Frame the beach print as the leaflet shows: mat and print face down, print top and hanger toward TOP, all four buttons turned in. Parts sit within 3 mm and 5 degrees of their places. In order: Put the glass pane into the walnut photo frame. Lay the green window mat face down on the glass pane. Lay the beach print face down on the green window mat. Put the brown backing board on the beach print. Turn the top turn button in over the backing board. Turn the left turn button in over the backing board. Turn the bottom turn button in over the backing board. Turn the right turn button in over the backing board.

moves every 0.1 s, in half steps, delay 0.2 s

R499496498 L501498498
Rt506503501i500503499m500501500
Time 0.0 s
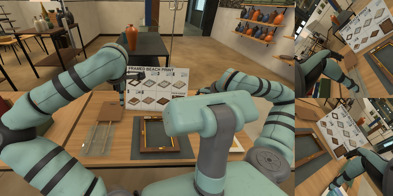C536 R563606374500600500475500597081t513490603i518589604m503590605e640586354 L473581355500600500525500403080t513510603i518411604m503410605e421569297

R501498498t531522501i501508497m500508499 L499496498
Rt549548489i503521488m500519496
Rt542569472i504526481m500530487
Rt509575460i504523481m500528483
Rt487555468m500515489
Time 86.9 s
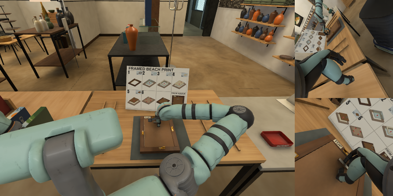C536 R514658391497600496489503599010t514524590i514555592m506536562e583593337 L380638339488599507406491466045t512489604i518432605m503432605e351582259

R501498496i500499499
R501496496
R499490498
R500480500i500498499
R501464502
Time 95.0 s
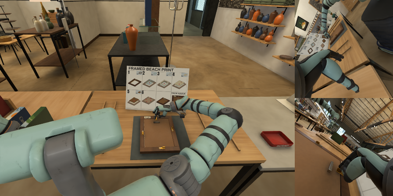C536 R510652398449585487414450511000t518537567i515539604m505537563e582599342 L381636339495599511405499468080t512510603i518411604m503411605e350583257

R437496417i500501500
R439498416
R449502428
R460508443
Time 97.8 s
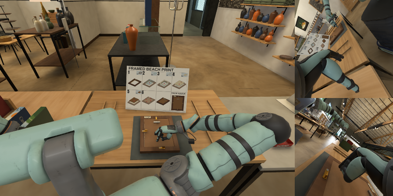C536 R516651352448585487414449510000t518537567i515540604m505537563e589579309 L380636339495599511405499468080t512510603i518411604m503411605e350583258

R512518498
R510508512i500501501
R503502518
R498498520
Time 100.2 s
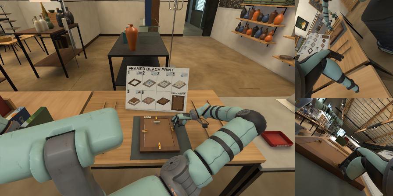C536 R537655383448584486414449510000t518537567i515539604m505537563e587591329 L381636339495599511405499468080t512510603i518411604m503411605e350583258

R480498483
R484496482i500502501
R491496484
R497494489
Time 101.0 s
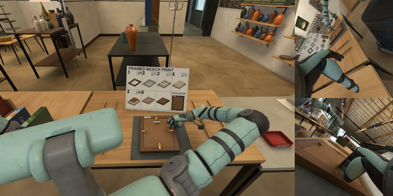C536 R531652380448585486414449510000t518537567i514540604m505537563e588588326 L380636339495599511405499468080t512510603i518411604m503411605e350583258

R502412499i500501501
R502416499
R500446500
hold
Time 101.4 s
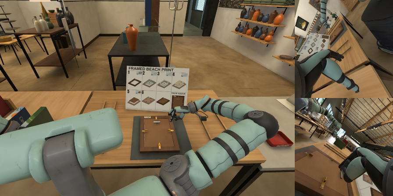C536 R532635380449585486414450510000t518537567i515540604m505537563e589584320 L380636339495599511405499468080t512510603i518411604m503411605e350583258

hold
hold
hold
hold
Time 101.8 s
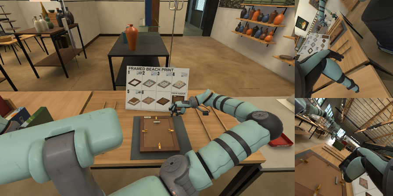C536 R532631381448585486414449510000t518537567i515540605m505537563e589584319 L380636339495599511405499468080t512510603i518411604m503411605e350583258

hold
hold
hold
hold
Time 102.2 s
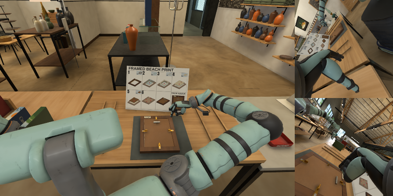C536 R532631381448584486414449510000t518537567i515540605m505537563e589584319 L380636339495599511405499468080t512510603i518411604m503411605e350583258

hold
hold
hold
hold
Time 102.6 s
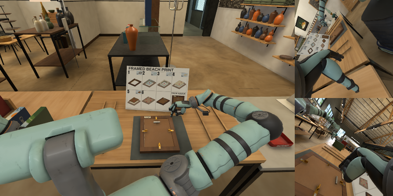C536 R532631381448584486414449510000t518537567i515540605m505537563e589584319 L380636339495599511405499468080t512510603i518411604m503411605e350583258

done
